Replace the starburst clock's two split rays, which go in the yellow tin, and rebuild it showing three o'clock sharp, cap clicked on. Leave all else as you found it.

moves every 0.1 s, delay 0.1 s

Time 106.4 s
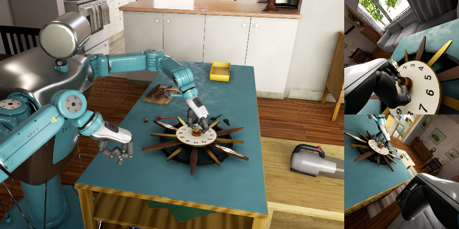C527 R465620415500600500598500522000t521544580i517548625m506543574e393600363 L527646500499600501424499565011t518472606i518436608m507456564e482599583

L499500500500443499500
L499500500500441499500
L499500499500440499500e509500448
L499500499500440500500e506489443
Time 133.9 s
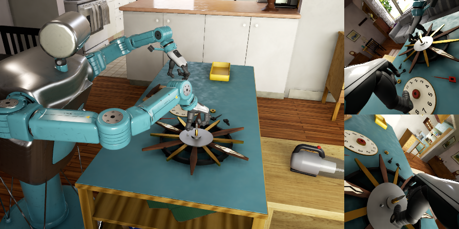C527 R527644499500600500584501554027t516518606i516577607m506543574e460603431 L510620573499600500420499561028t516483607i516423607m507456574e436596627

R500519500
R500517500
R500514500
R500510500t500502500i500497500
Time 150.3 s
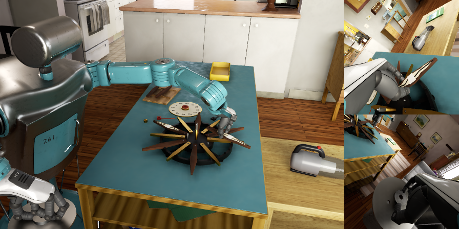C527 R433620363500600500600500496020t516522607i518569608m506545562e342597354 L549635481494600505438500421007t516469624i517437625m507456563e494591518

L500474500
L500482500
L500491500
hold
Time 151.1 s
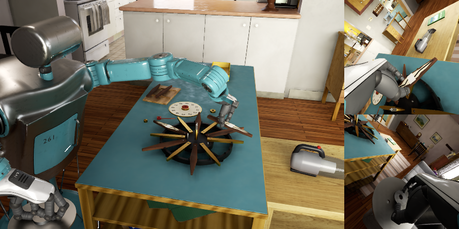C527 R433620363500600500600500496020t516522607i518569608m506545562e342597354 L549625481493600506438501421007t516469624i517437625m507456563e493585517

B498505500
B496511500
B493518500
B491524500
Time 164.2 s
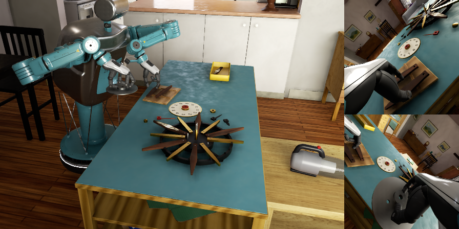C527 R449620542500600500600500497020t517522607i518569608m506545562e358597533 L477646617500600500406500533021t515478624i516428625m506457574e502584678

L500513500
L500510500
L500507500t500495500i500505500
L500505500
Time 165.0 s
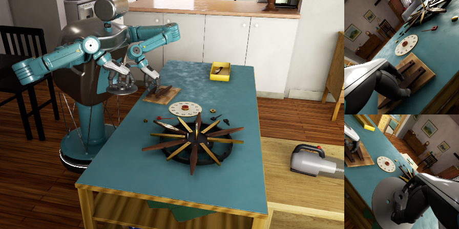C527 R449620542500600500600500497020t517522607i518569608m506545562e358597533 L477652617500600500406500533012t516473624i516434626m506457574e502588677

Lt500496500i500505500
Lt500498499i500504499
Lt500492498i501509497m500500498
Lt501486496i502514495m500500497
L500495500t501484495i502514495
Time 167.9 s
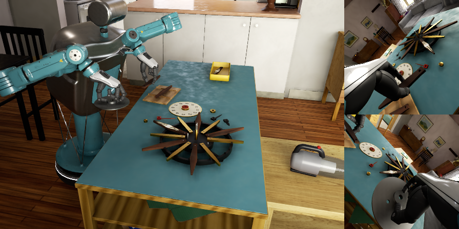C527 R443619504500600499600500490020t517522607i518569608m506545562e352597504 L476625577500600500408500539008t515470624i516437625m506455562e502569645

L500500499 B535446482
B537444482
B538442482
B538441481
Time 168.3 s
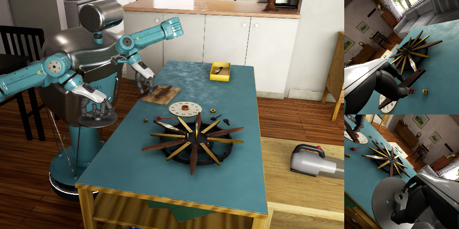C527 R437620471500600499599500485020t517522607i518569608m506545562e346597476 L473625542500600500410500544008t515470624i516437625m506455562e502569609

B538442481
B537443481
B536444482
B535446483
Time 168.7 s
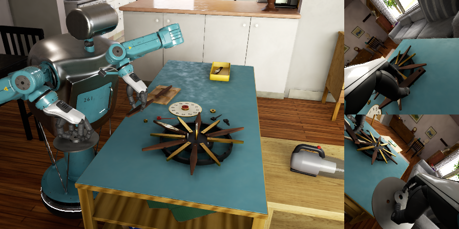C527 R427620437500600500598500479020t517522607i518569608m506545562e337597447 L468625505500600500413500549008t515470624i516437625m506455562e501569570

B534448484
B532452484
B529456485
B526460487
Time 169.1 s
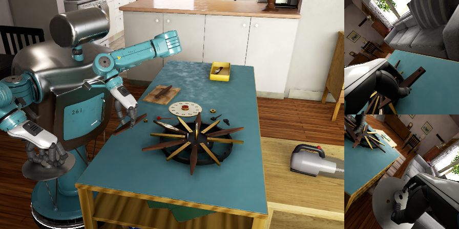C527 R417620407500600500597500474020t517522607i518569608m506545562e328597422 L462625474500600500416500554008t515470624i516437625m506455562e498569536

B523465489
B520470490
B516476492
B512482494
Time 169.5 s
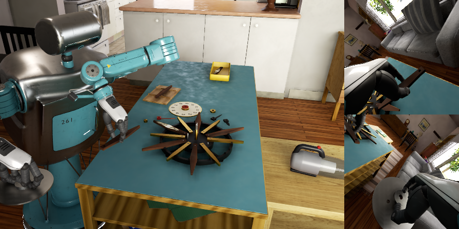C527 R410620388500600500596500471020t517522607i518569608m506545562e320597404 L457625453500600500418500557008t515470624i516437625m506455562e495569512

B508488496
B504494498
hold
hold
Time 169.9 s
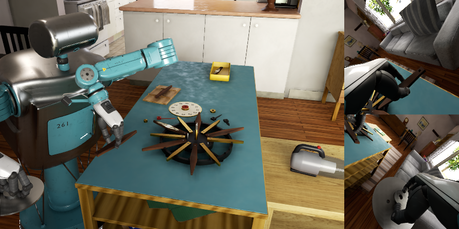C527 R408620382500600500595500470020t517522607i518569608m506545562e318597398 L455625447500600500418500557008t515470624i516437625m506455562e493569504

hold
hold
Rt502511496
hold
Lt502486496
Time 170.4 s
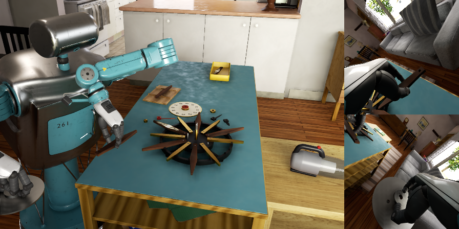C527 R408620382500600499595500470020t517522607i518569608m506545562e318597398 L455625447500600500418500557008t515470624i516437625m506455562e494569504

hold
hold
L507501503
L515503506500501500500
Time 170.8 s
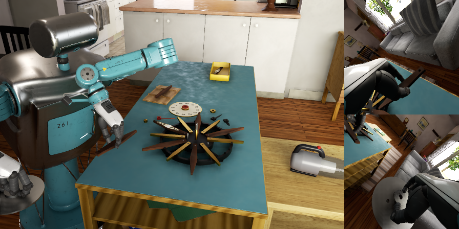C527 R408620382500600499595500470020t518522607i518569608m506545562e318597398 L455625447500600500418500557008t516470624i516437625m506455562e494569504

L526505510500504500500
L535505513500507500500
L544505517500511500500
L549505520500515499500e531514558
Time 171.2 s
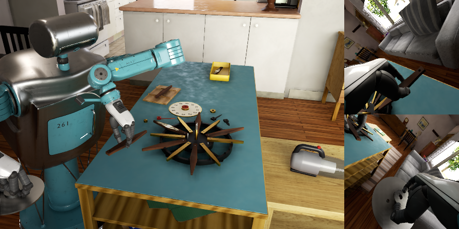C527 R408620382500600500595500470020t518522607i518569608m506545562e318597398 L465627450500600500421500562008t516470624i516437625m506455562e502572513

L552505521500519499500e527515567
L552503520499522499500
L553503521499524499500
L553504521500526499500
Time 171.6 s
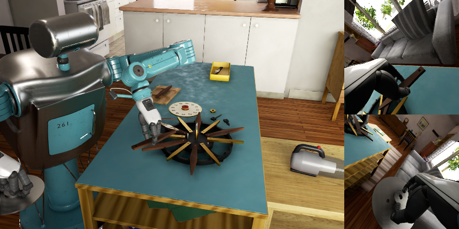C527 R408619382500600500595500470020t518522607i518569608m506545562e318597398 L487629458501600499440501580008t516470624i516437625m506455562e513579540

L553504520500528499500
L553504520500530498500
L552504521500531497500
L551505520500531497500
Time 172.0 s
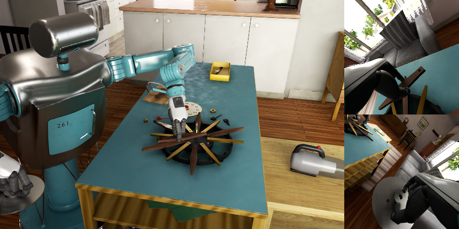C527 R408620382500600500595500470020t518522607i518569608m506545562e318597398 L509630467501600498476502597008t516470624i516437625m506455562e515588563

L551507519501532497500
L550509519501533498500e503508491
L548513518500533498500e505507481
L546516517500532497500
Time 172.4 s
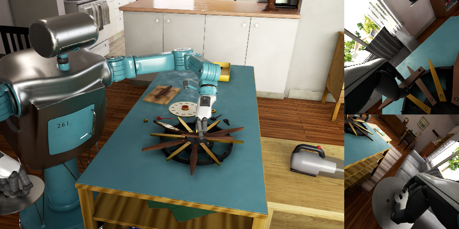C527 R408620382500600499595500470020t518522607i518569608m506545562e318597398 L531633475503600498522501598008t516470624i516437625m506455562e515594566

L537520514500527497500
L527523511500521498500
L516521507501513498500
L508518503501506498500
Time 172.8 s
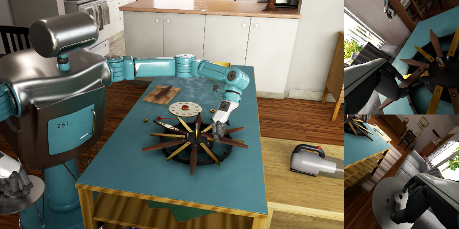C527 R408620382500600499595500470020t518522607i518569608m506545562e318597398 L547641481504600495557502582008t516470624i516437625m506455562e517598555

L503510501
L501504500
hold
hold
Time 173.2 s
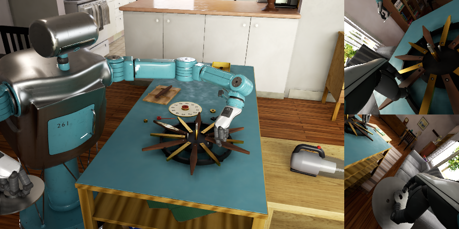C527 R408620382500600499595500470020t518522607i518569608m506545562e318597398 L549646482506600496562500579008t516470624i516437625m506455562e517600552

L499501501499500498500
L499502501497500497500
L499504501
L500505500499500499500
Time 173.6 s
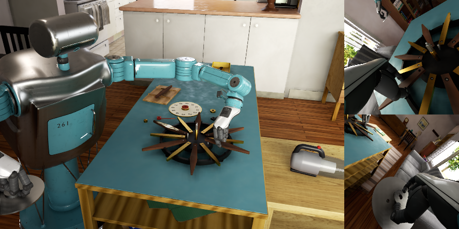C527 R408620382500600499595500470020t518522607i518569608m506545562e318597398 L549647482508599493562500579008t516470624i516437625m506455562e517600554

L500505499
L500505500
L500505500501500501500
L500506500
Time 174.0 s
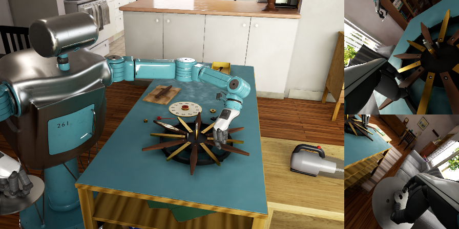C527 R408620382500600499595500470020t518522607i518569608m506545562e318597398 L549649482509599493562500579008t516470624i516437625m506455562e517601555

L500506500502500502500
L501506500502500503500
Rt500511496 L501505499502500503500
L501504499502500503500
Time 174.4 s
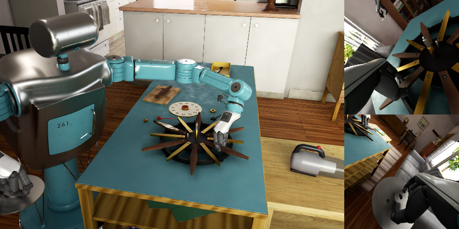C527 R408620382500600499595500470020t518522607i518569608m506545562e318597398 L549652482505600496562500579008t516470624i516437625m506455562e517602553

hold
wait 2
L500500500
hold
hold
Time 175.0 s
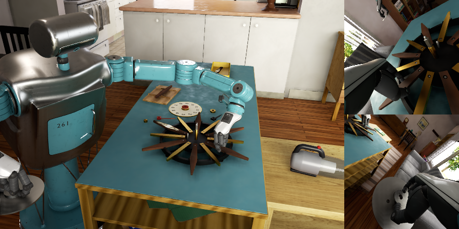C527 R408620382500600499595500470020t517522607i518569608m506545562e318597398 L549652481503600497562500579008t516470624i516437625m506455562e517603550

hold
Lt500492498i501509497
Lt500499500i500502500
Lt500501500i500499500
Lt500501500i500498500
Lt500502500i500498500
Lt500502500i500498500
Lt500507500i500492500m500501503
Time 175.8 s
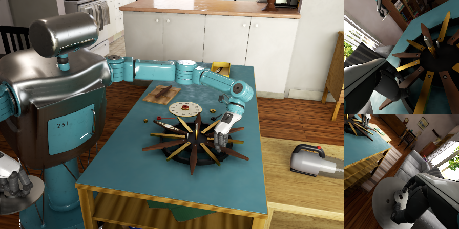C527 R408620382500600499595500470020t517522607i518569608m506545562e318597398 L549652481503600497562500579012t516472624i515434625m506455562e517603550

Lt500507500m500501506
hold
Lm500500506
Lm500500506
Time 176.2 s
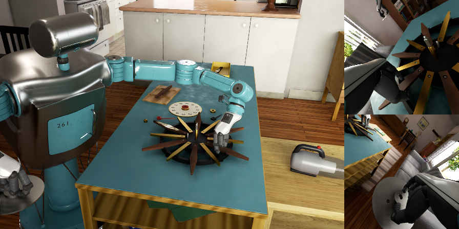C527 R408620382500600499595500470020t517522607i518569608m506545562e318597398 L549652481503600497562500579022t515479624i515427625m506456568e517603550

Lm500500506
L500499500
L500495500
L500490500
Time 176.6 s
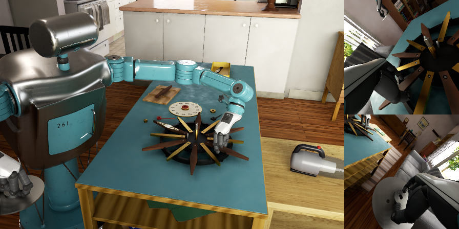C527 R408620382500600499595500470020t517522607i518569608m506545562e318597398 L549652481503600497562500579023t515480624i515427625m506456574e517603550

L500487501
L500487501
L500487500
L500489500
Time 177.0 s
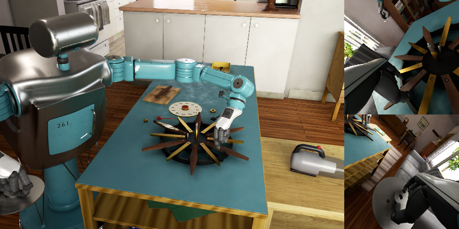C527 R408620382500600499595500470020t517522607i518569608m506545562e318597398 L549647482503600497562500579023t515480624i515427625m506456574e517601551

L500494500
L500498500
hold
hold
L498495502i500501500
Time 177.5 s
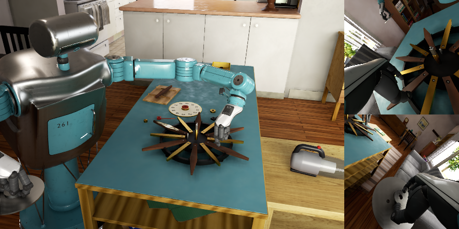C527 R408620382500600499595500470020t517522607i518569608m506545562e318597398 L549644482503600497562500579023t515480624i515427625m506456574e517600550

L495490504t500495499i500505499m500500499
L487487510t500498500i500502500m500500501
L478488517t500496500i500504500m500500499
L469490524501500501500t500491499i501509499m500500497e494495541
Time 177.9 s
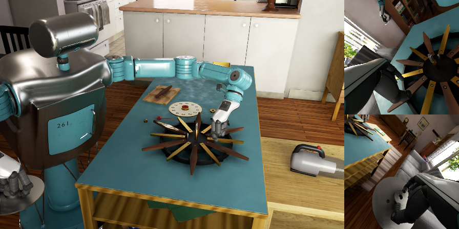C527 R408620382500600500595500470020t517522607i518569608m506545562e318597398 L545640484504600497562500579019t515477624i515429625m506457574e517599555

L464493528t500499500i500502500m499500500e490496545
L461497531501500502500t500502500i500498500m500500501e488499544
L460499532e485501543
L459502531501500502500e482502542
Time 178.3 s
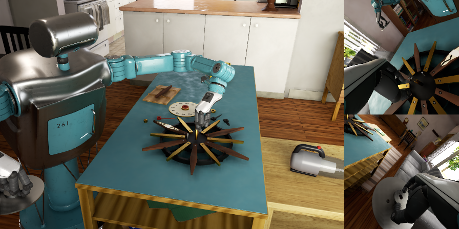C527 R408620382500600500595500470020t517522607i518569608m506545562e318597398 L530638497503600498562500579016t515475624i516431625m506457574e513597573

L459503531e480501539
L462505530501501502500
L465507527
L471508522
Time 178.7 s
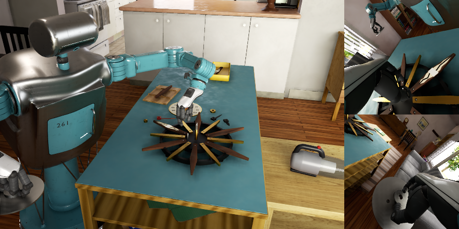C527 R408619382500600499595500470020t517522607i518569608m506545562e317596398 L514639510502600500562499579019t515477624i516430625m506456574e505598590

L477508518
L484508512
L490508508
L496505504501500501500
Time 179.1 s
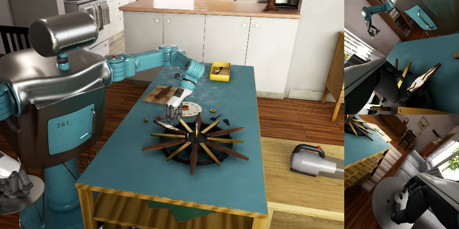C527 R408620382500600500595500470020t517522607i518569608m506545562e317596398 L505643516501600500562500578019t515477624i516430625m506456574e498598599

L499502501
hold
hold
hold
L501502500
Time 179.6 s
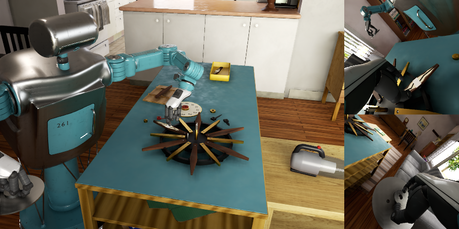C527 R408620382500600499595500470020t517522607i518569608m506545562e317596398 L504644517500600500562499578019t515477624i516430625m506456574e498598600

L501505500499500500500
L501509501
L500511501
L500513500
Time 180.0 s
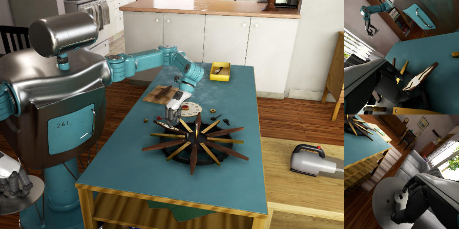C527 R408620382500600499595500470020t517522607i518569608m506545562e317596398 L505646517500600500562500578019t515477624i516430625m506456574e497599600

L500513500
L500511500
L500507500t500498500i500502500
L500505500t500496500i500504500
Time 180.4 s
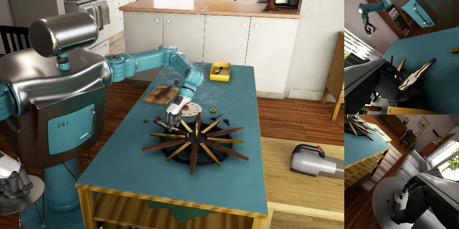C527 R408620382500600499595500470020t517522607i518569608m506545562e317596398 L505651517500600500562500578019t515477624i516430625m506456574e497599600

L500504500
Lt500496500i500504500
Li500504500
Lt500497500i500504500
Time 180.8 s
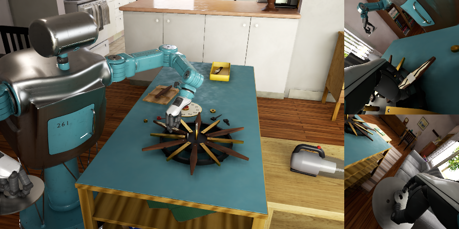C527 R408620382500600499595500470020t517522607i518569608m506545562e317596398 L505652517500600500562500578012t516472624i516434625m506456574e497599600

Li500504500
Lt499497501i499499500
Lt500497499i500505498
Lt501487496i502515495m500500498
Lt502478492i504524491m500500497
Lt502477491i504525490
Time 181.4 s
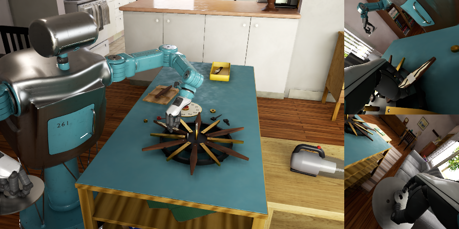C527 R408620382500600499595500470020t517522607i518569608m506545562e317596398 L505652517500600500562500578009t515470624i515436625m506456574e497599600

L500499501499499499500t502477491m500500497
L500498501497499498500m500500497
L499497501497500496500m500500497
L499496501497500496500m500500497
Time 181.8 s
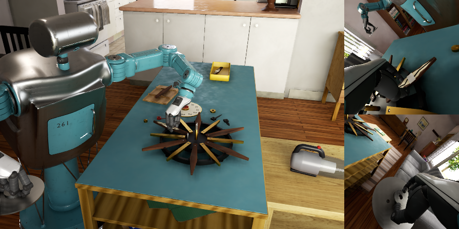C527 R408620382500600499595500470020t517522607i518569608m506545562e317596398 L505652517502600498561501579007t515469623i515437625m506456570e496599601

L499494501498500497500
L500492501498500498500m500500497
L500491500
L500491500m500500497
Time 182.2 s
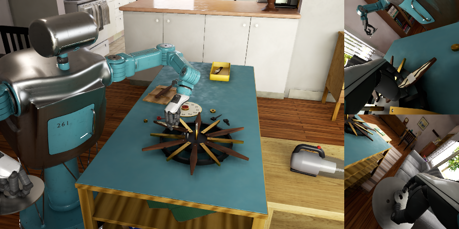C527 R408620382500600499595500470020t517522607i518569608m506545562e317596398 L505650517507600494561500579007t515469623i515437625m507456567e494598603

L500494500
hold
Lm500499498
hold
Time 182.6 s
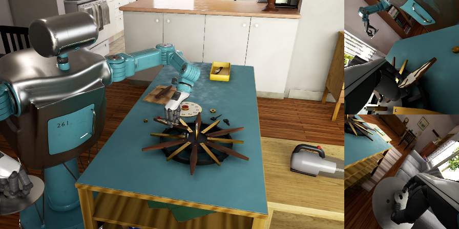C527 R408620382500600499595500470020t517522607i518569608m506545562e317596398 L505647517507600494561501579007t515469623i515437625m507456563e494598603

hold
L500493500
L500484500
L500473500
L500466500
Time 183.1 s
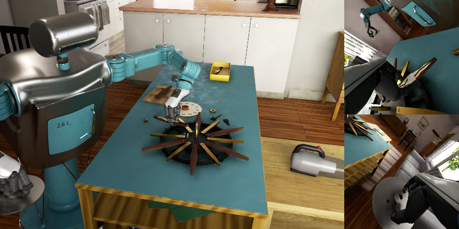C527 R408620382500600499595500470020t517522607i518569608m506545562e317596398 L505643517507600494561501579008t515469623i515437625m507455562e494598603

L500464500
L500467500
L500474500
L500482500
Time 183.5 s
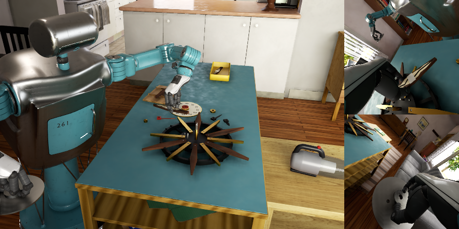C527 R408620382500600499595500470020t517522607i518569608m506545562e317596398 L505628517507600494561501579008t515469623i515437625m507455562e496597602

L500491500
hold
hold
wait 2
Rt499511496
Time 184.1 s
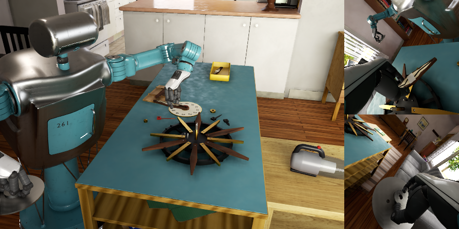C527 R408620382500600499595500470020t517522607i518569608m506545562e317596398 L505625517507600494562501579008t515469623i516437625m507455562e496596601

hold
L500501501
hold
hold
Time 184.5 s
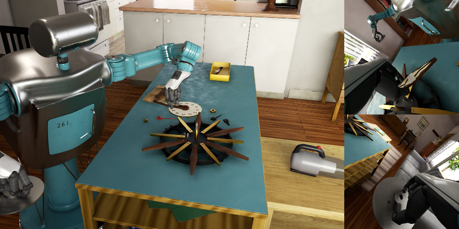C527 R408620382500600499595500470020t515522607i518569608m506545562e317596398 L505625517507600494562501579008t515469623i516437625m507455562e496596601

hold
B499502501
B496506502
B493513504
Rt502511496 B489520507
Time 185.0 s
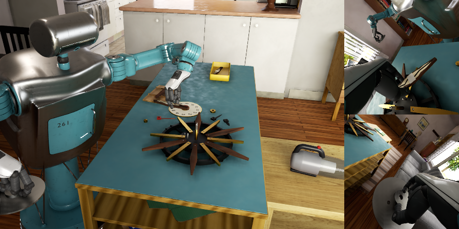C527 R409620383500600500595500470020t515522607i518569608m506545562e318596399 L505625519507600494561501579008t515469623i516437625m507455562e496596603

B484527509
B480533511
B478538513
B475543515
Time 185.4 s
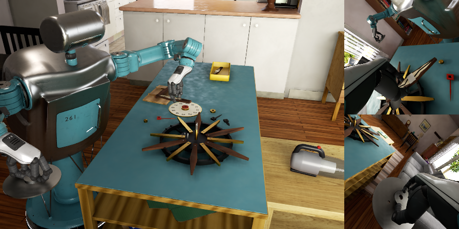C527 R415620398500600500596500473020t515522607i518569608m506545562e324596411 L508625535507600494559501581008t515469623i516437625m507455562e497596619

B472548517
B469552518
B468554518
B467556519
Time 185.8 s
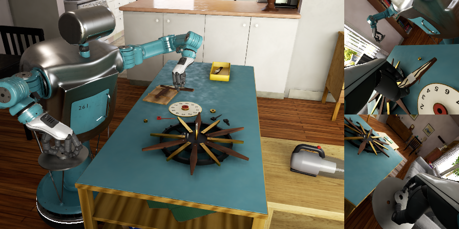C527 R427620424500600500597500478020t515522607i518569608m506545562e336596432 L513625566507600494555501584008t515469623i516437625m507455562e497596649

B465558520
B464560521
B465560521
Rt503511496 B466558520
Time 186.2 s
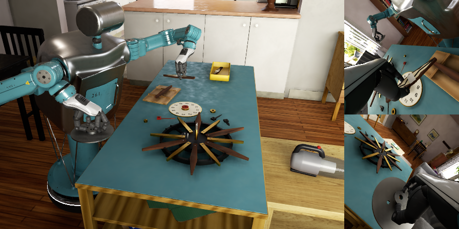C527 R439620458500600500599500484020t515522607i518569608m506545562e348596460 L516625605507600495550501587008t515469623i516437625m507455562e496596687

B466556519
B467555519
B469552518
B472548517
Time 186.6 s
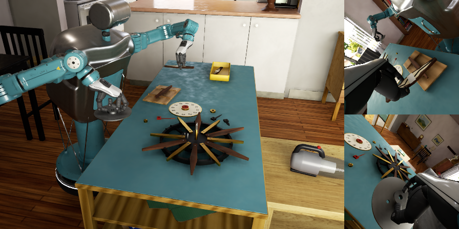C527 R450620491500600499599500490020t517522607i518569608m506545562e358596488 L517625643508600495544501590008t515469623i516437625m507455562e492596724

B475543515
B478538513
Lt503477492i504524491 B481533511
B484527509
